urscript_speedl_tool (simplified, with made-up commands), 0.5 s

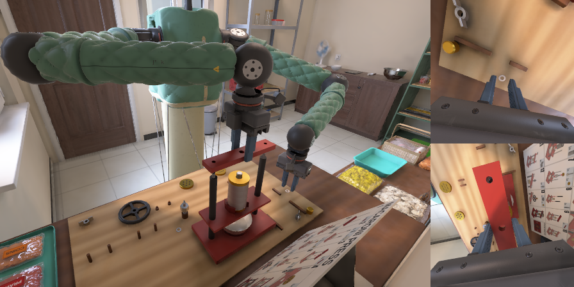R 75 282 468, 0 100 1, 56 1 -83, 40. L 296 533 643, 0 100 0, -72 0 70, 26. Base. Camera 571, 1 49 87, 100 -3 0

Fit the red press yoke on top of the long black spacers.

right: speedl(in_tool([0.000, 0.001, 0.036, 0.00, 0.00, 0.00]), a=5)
right: rq_move(186)
left: speedl(in_tool([0.000, 0.000, 0.000, 0.00, 0.00, 0.00]), a=5)
left: rq_move(194)
set_base([0.000, 0.000, 0.000])
